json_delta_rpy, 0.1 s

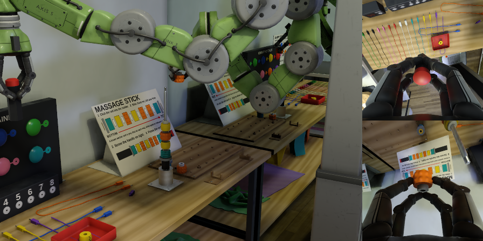R 533 -254 1131, 61 -26 -75, 39 92 0, 35, tips 18 -25 146, 18 26 146, -18 6 145, -18 -6 146. L 586 451 1189, 0 -1 -100, -33 -94 0, 0, tips 18 7 146, 18 -7 146, -18 -10 145, -18 5 145. Base. Camera -235 1155 1414, 45 -85 -28, -88 -47 0

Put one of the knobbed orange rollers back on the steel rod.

{"right": {"position": {"x": 1.1, "y": 11.6, "z": 4.6}, "rotation": {"roll": 0.2, "pitch": 0.6, "yaw": 2.3}, "grip": 0.16}}
